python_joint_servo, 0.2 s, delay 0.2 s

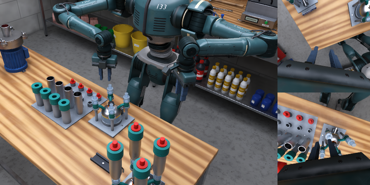R joints 82 33 -94 119 -101 86 60, 353 -81 208, 0 0 -100, -46 89 0, 28. L joints 108 77 -104 124 -84 91 -172, 357 323 306, 0 0 -100, -62 -79 0, 38. Torso joints 473. Base. Camera 1140 658 949, -65 -45 -61, -59 81 4
right.servo_j([1.423, 0.571, -1.641, 2.083, -1.758, 1.499, 1.040])
right.gripper.move(0.028)
left.servo_j([1.893, 1.342, -1.810, 2.163, -1.470, 1.593, -2.993])
left.gripper.move(0.038)
torso.move(0.473)
base.move(0.000, 0.000, 0.000)

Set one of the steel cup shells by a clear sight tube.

right.servo_j([1.447, 0.841, -1.610, 2.094, -1.711, 1.494, 0.770])
right.gripper.move(0.037)
